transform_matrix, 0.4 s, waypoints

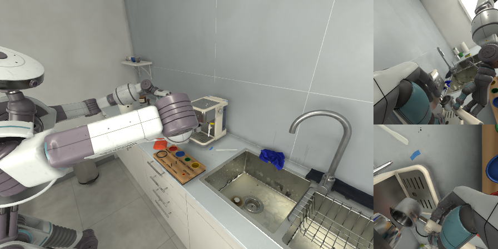R 853 25 128, 72 69 9, 16 -3 -99, 16, tips 23 42 152, 34 78 156, 9 78 154. L 828 142 263, 19 -46 -87, -33 80 -50, 36, tips 21 -29 153, 34 -86 154, 9 -86 155. Base. Camera 218 -811 696, 55 71 -45, 77 -63 -5
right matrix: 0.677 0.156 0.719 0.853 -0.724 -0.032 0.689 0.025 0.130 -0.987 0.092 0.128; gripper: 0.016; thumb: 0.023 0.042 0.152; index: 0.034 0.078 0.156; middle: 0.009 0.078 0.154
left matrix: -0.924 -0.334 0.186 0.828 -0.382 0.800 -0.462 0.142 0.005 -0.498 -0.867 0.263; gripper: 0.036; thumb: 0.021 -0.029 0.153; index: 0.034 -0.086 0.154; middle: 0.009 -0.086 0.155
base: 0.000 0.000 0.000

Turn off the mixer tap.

right matrix: 0.599 0.168 0.783 0.893 -0.788 -0.050 0.614 0.045 0.142 -0.985 0.102 0.132; gripper: 0.002; thumb: 0.029 0.084 0.131; index: 0.030 0.050 0.144; middle: 0.007 0.057 0.144
left matrix: -0.922 -0.333 0.197 0.826 -0.387 0.799 -0.459 0.142 -0.004 -0.500 -0.866 0.266; gripper: 0.037
base: 0.000 0.000 0.001
